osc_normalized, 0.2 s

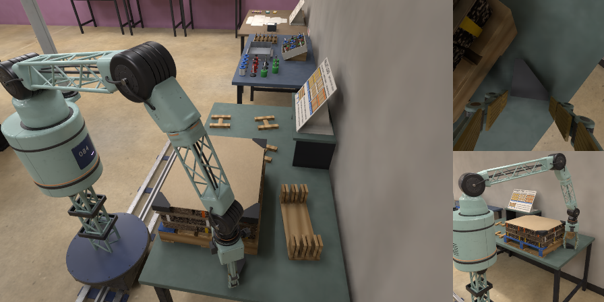R 832 -306 35, 0 0 -100, 46 -89 0, 89. Base. Camera 939 -824 1055, -15 76 -63, 99 17 -3

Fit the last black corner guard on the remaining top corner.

[0.000, 0.000, 0.000, -0.005, -0.003, 0.000, 0.26, 0.000, 0.000, 0.000]
